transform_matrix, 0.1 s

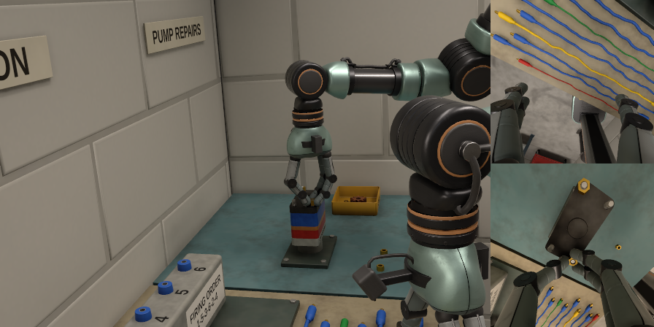R 487 -389 140, 0 0 -100, -99 -12 0, 1, tips 0 -12 145, 12 5 146, -12 7 146. L 545 237 162, 0 0 -100, 0 -100 0, 126, tips 0 75 145, 12 -74 147, -12 -74 147. Base. Camera 789 687 521, -15 -95 -26, -98 18 -8
right matrix: 0.124 -0.992 0.001 0.487 -0.992 -0.124 -0.002 -0.389 0.002 -0.001 -1.000 0.140; gripper: 0.001; thumb: 0.000 -0.012 0.145; index: 0.012 0.005 0.146; middle: -0.012 0.007 0.146
left matrix: 1.000 0.000 -0.002 0.545 0.000 -1.000 0.002 0.237 -0.002 -0.002 -1.000 0.162; gripper: 0.126; thumb: 0.000 0.075 0.145; index: 0.012 -0.074 0.147; middle: -0.012 -0.074 0.147
base: 0.000 0.000 0.000

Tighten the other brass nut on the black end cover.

right matrix: 0.159 -0.987 0.000 0.487 -0.987 -0.159 -0.001 -0.388 0.001 0.000 -1.000 0.142; thumb: 0.000 -0.013 0.145; index: 0.012 0.006 0.146; middle: -0.012 0.008 0.146
left matrix: 1.000 0.000 -0.002 0.545 0.000 -1.000 0.003 0.237 -0.002 -0.003 -1.000 0.162
